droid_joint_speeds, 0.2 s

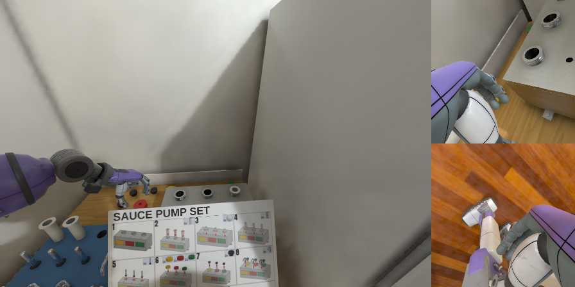R joints -11 29 -45 52 7 21 -152, -29 -214 491, 75 43 -50, -60 12 -79, 30, tips 15 25 124, 21 69 125, 4 69 126, -12 70 122. L joints 93 85 -77 107 85 -45 1, 482 367 952, 0 0 -100, -93 37 0, 56, tips 15 -11 125, 23 -82 126, 6 -82 125, -10 -40 66. Torso joints 439. Base. Camera 173 18 1353, 88 17 -45, 20 -98 0

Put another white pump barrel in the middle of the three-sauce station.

[0.00, 0.00, 0.00, 0.00, 0.00, 0.00, 0.00, 0.69, 0.000, 0.000, 0.000, 0.000, 0.000, 0.000, 0.000, 0.000, 0.000, 0.000, 0.000, 0.000, -0.18, 0.45, -0.01, -0.13, 0.29, 0.26, -0.24, 0.41, 0.000, 0.000, 0.000, 0.000, 0.000, 0.000, 0.000, 0.000, 0.000, 0.000, 0.000, 0.000, 0.000, 0.000, 0.000, 0.00]
